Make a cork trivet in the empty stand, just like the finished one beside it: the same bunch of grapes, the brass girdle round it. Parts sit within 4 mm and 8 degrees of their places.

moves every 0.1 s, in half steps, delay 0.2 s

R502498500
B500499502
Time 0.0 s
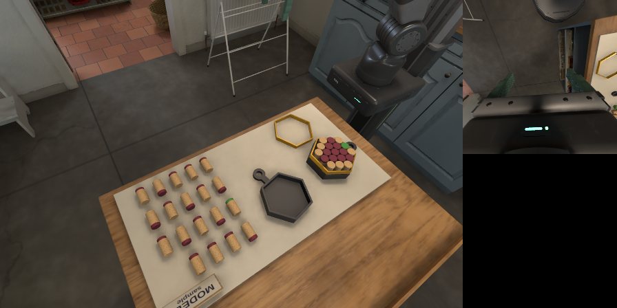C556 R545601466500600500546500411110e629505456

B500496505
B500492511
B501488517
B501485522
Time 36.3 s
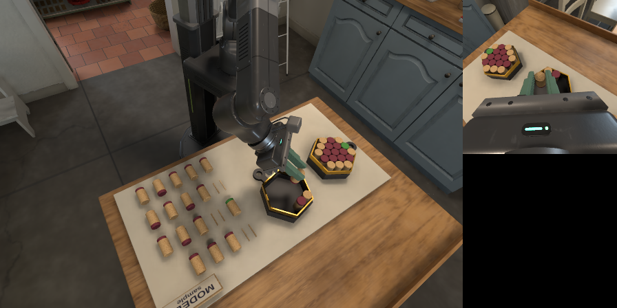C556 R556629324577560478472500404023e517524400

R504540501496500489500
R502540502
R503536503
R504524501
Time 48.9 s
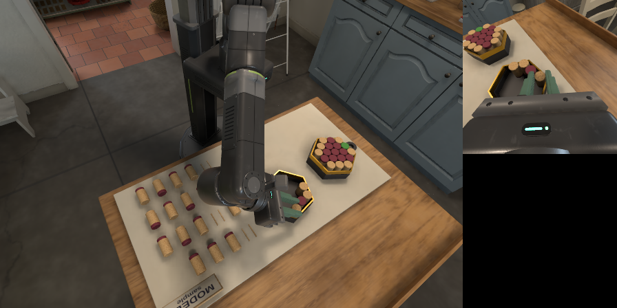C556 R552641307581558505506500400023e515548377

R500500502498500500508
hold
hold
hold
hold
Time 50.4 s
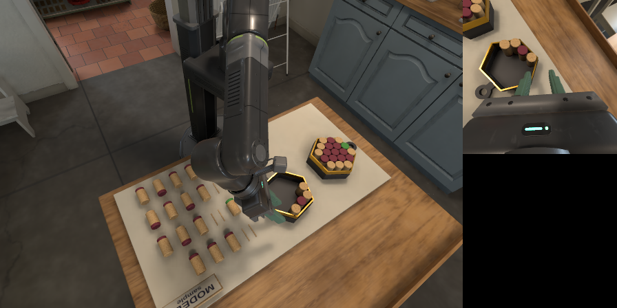C556 R532639301557580481505473404037e514536387

R416516475480502534500
R417520475480502534500
R431522480482502535500
R450520486482496535500
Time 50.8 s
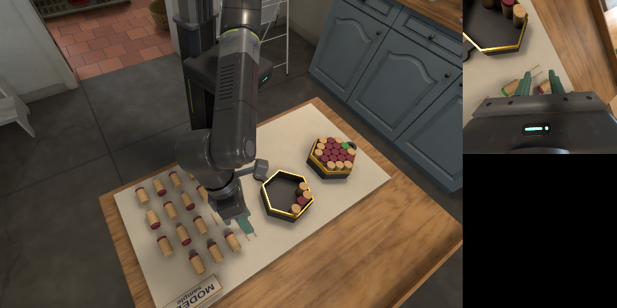C556 R514643295535588467512461408037e512535387

R475510494477464536500
R492502500475430539500
R499500504475414539500
R502500502477412540500
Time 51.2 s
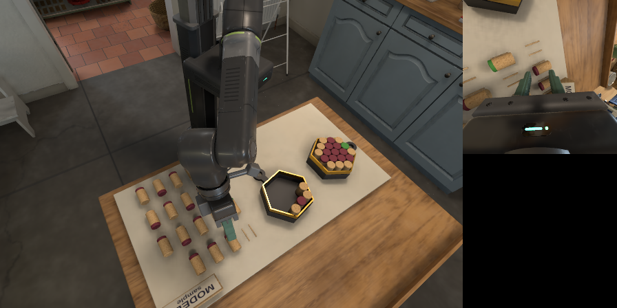C556 R509645294524589461553455428037e513535388

R500498502477410540500
R500498502477410538500
R500498502475410537500
R502498502475410539500
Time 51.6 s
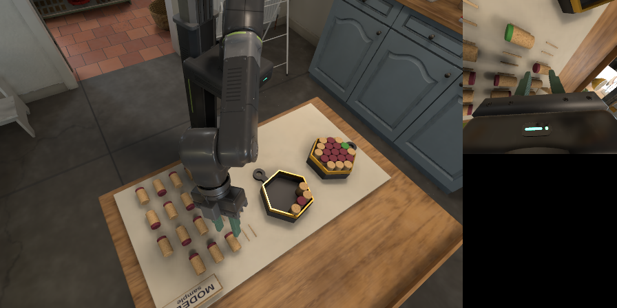C556 R509645294524589462592467479037e513535388

R502498502477412540500
R500498502477418536500
R500498502487448522500
R499498504496482509500
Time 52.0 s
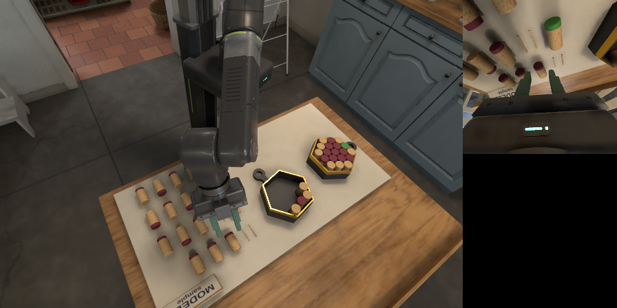C556 R510645293524589461589496546037e513535388

hold
hold
R502518502486500491500
R502538502475500482500
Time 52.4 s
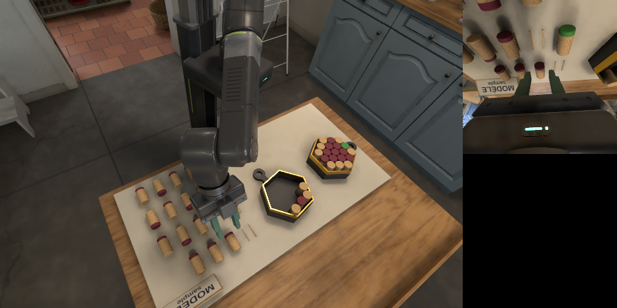C556 R509645294523589461585501553037e513535388

R497536503482500488500
R498522502
R502510502
hold
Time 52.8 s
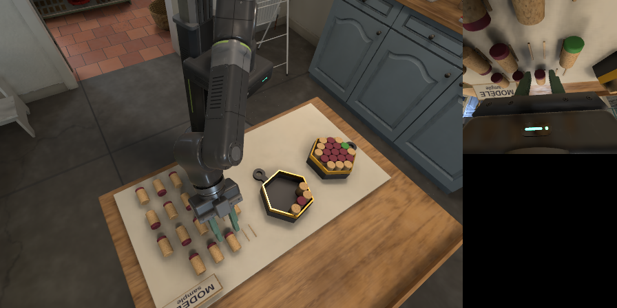C556 R509652294530582451585500553037e510537386

hold
R499498504500500500464
hold
R500498502
hold
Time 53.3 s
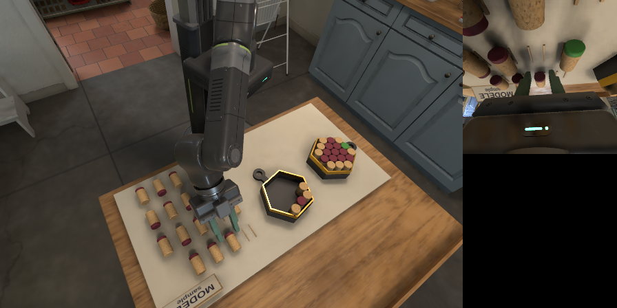C556 R509653294530582451585500553037e510537386

hold
hold
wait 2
R500474502507506487500
R505448505516514475500
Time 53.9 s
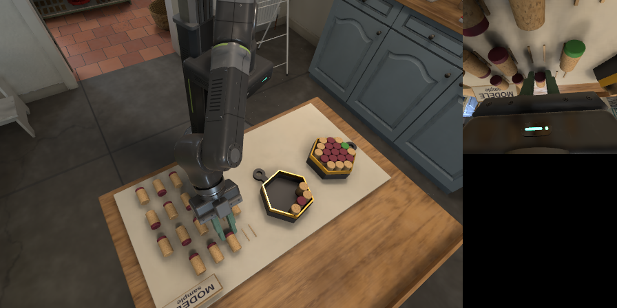C556 R510652294531582452585498553023e510537386

R529440525521516472500
R557446546521514472500
R570450555523514472500
R571452557525514473500
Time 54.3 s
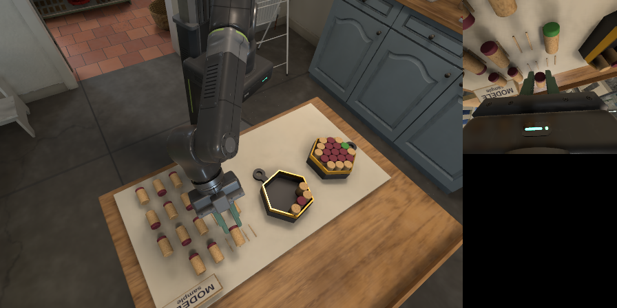C556 R518640300543581460588473540023e510532391

R569456557525514473500
R570458555527514473500
R570460555526514475500
R568462554526512475500
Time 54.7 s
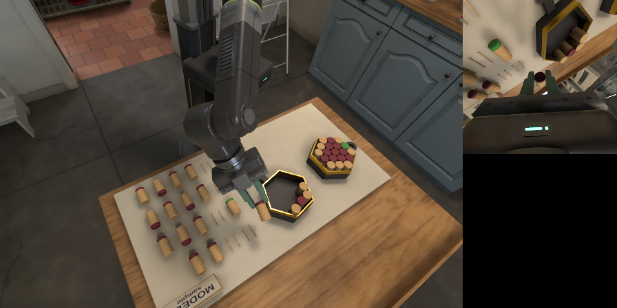C556 R533631312555578470584450522023e514525399

R557472546528512476500
R541482534532516478500
R522492519544536479500
R506496508554558479500
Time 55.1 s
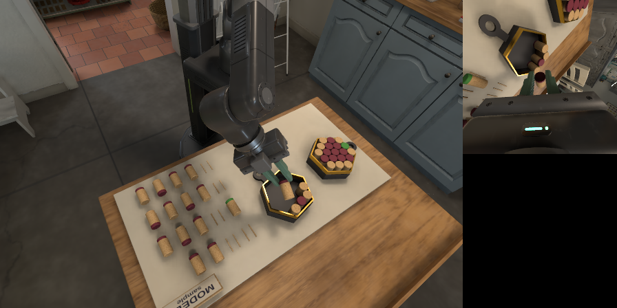C556 R543626320564574479576435503023e517521403

R500498502560568479500
R500498502562570479500
R500500502562570481500
R500500502562570481500
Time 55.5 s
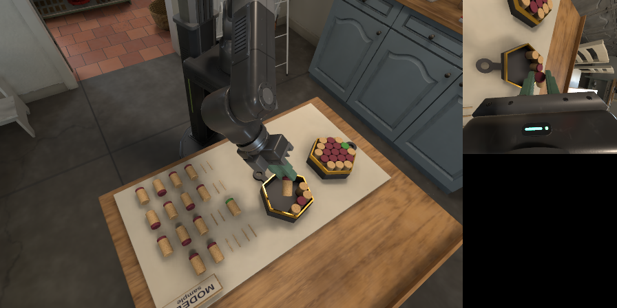C556 R544626321566573480552438442023e516521403

R502498502562570481500
R500498502562570481500
R500498502562570481500
R500498502557564482500
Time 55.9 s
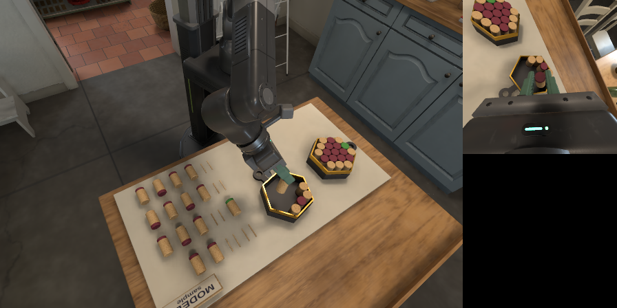C556 R544626321565573480496477403023e517521403

R502498502536540488500
hold
hold
hold
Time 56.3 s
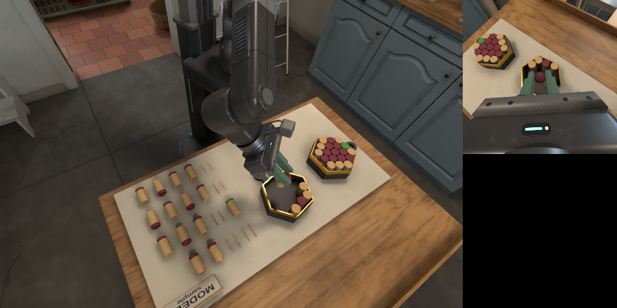C556 R544626321566573480471500404023e516521403

R521504499493500486500
R543512493488500471500
R543520493488500464500
R530524496488500464500
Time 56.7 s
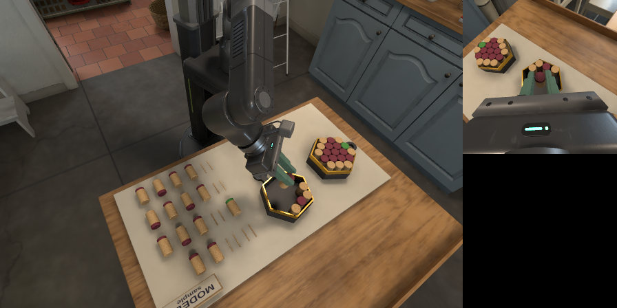C556 R550628319575562477471499404023e516524400

R512532501489500475500
R502538502493500486500
R500542502497500493500
R502540502
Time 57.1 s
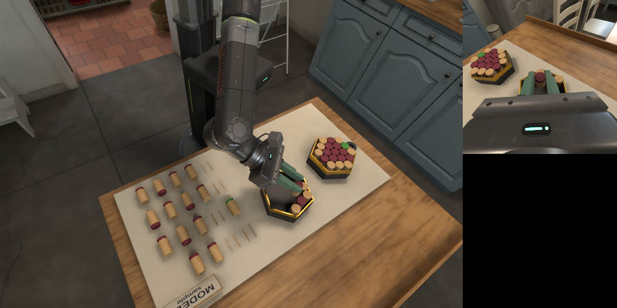C556 R553636319584548473471498404023e512531392

R502524500
R503508497
R505500495
R505500495
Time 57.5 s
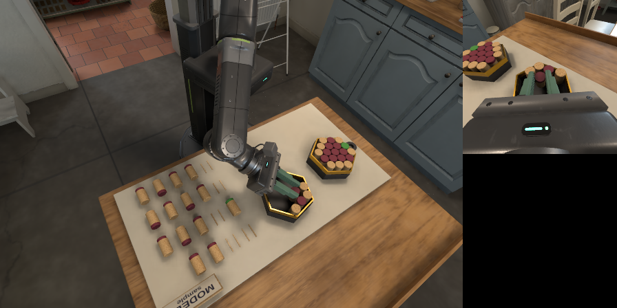C556 R553640318584547473471498404023e512535388

hold
hold
hold
R499498504500500500510
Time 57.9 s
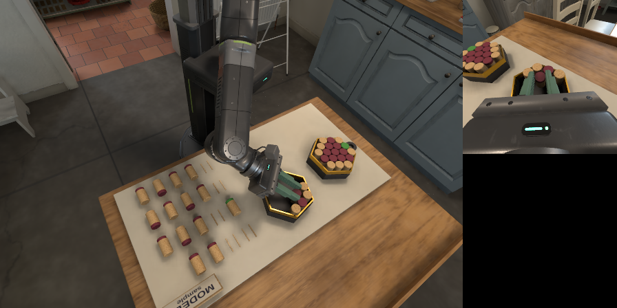C556 R554641317584547473471498404023e512535387

R499498504500500500508
hold
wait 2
R502498502
hold
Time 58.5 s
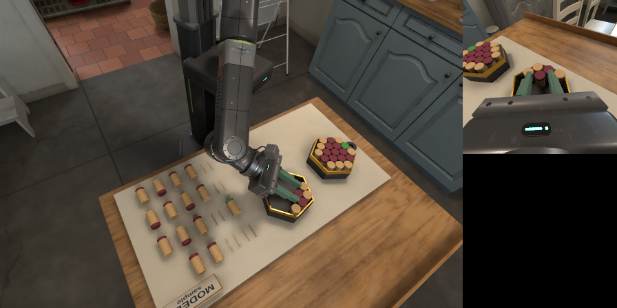C556 R554641317584547473471498404031e512535387

hold
R500498502
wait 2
R500480502508506512500
R495466503517512522506
R475472509520512527500
R452490512522512528500
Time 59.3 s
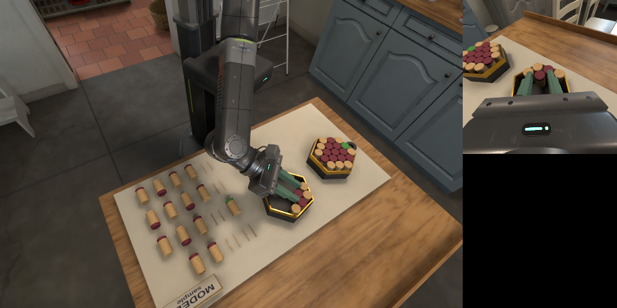C556 R554638317580553473468500405031e515530392

R444498514520514527500
R443500516520514527500
R443502516522512528500
R441504515522512528500
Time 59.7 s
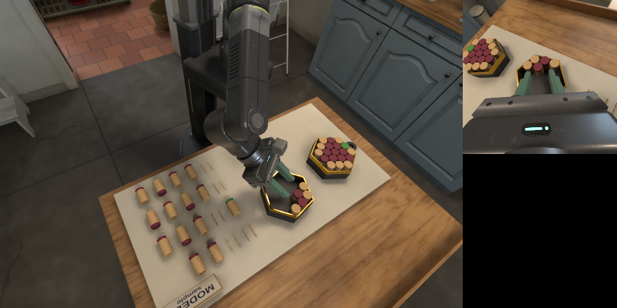C556 R544636320565572476458508410037e516525399

R441504515520512527500
R441504515520512527500
R441506515522512530500
R441506515522512530500
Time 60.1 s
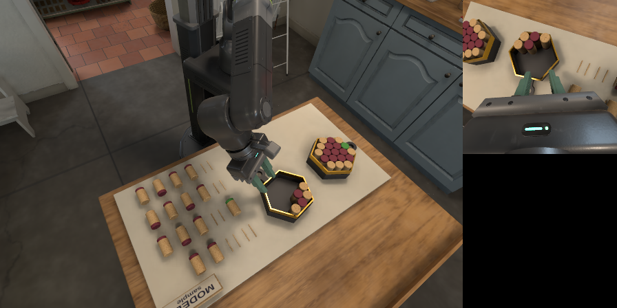C556 R529637323544588485446513417037e517523401

R441506517520512527500
R441508517520512527500
R441508517522514528500
R441508515522514528500
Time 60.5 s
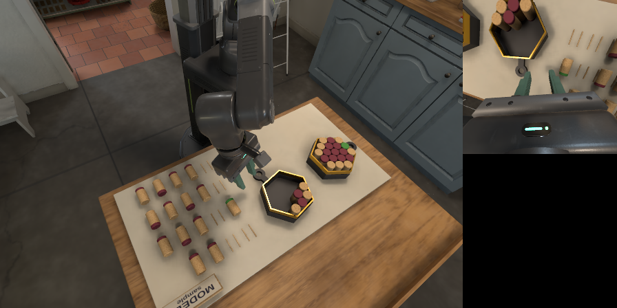C556 R516639326524597497436513424037e517524399

R439508515520512527500
R441510517520512527500
R441510517522512528500
R441510515522512528500
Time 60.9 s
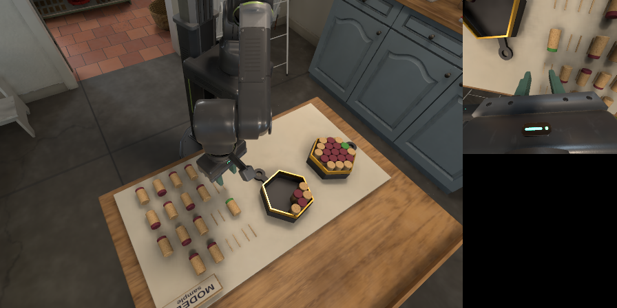C556 R504641328506599510427512432037e516528395

R443510516520512527500
R447510515520512527500
R456510513520512527500
R465510508520512527500
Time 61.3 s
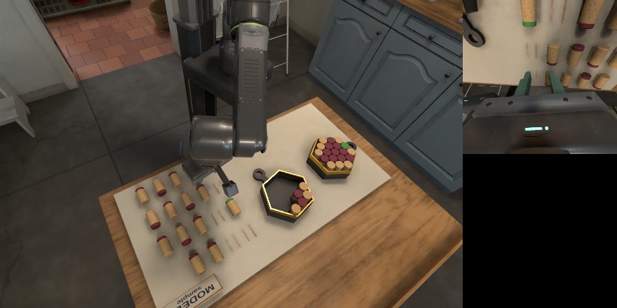C556 R491643331488596526419506441037e515534388

R482506506512508517500
R495500505
R499496504
hold
